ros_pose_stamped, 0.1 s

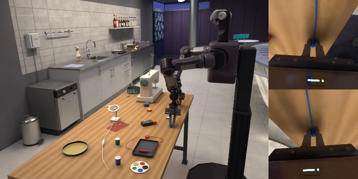R 393 -234 816, -3 -41 -91, 100 -6 0, 13. L 350 218 816, -2 41 -91, -100 -4 0, 13. Base. Camera 3 1638 1531, 39 -87 -29, -92 -40 -3
right_pose: {position: {x: 0.3932, y: -0.2344, z: 0.8163}, orientation: {x: 0.709, y: 0.672, z: -0.155, w: 0.145}}
right_gripper: {position: 0.0128}
left_pose: {position: {x: 0.3496, y: 0.2183, z: 0.8161}, orientation: {x: -0.704, y: 0.678, z: 0.154, w: 0.146}}
left_gripper: {position: 0.0131}
base: {forward: 0.0000, left: 0.0000, turn_left: 0.000}

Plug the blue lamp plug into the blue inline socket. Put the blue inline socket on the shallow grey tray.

right_pose: {position: {x: 0.3929, y: -0.2319, z: 0.8225}, orientation: {x: 0.718, y: 0.663, z: -0.158, w: 0.143}}
right_gripper: {position: 0.0000}
left_pose: {position: {x: 0.3503, y: 0.2169, z: 0.8225}, orientation: {x: -0.710, y: 0.671, z: 0.156, w: 0.144}}
left_gripper: {position: 0.0000}
base: {forward: 0.0000, left: -0.0001, turn_left: 0.000}
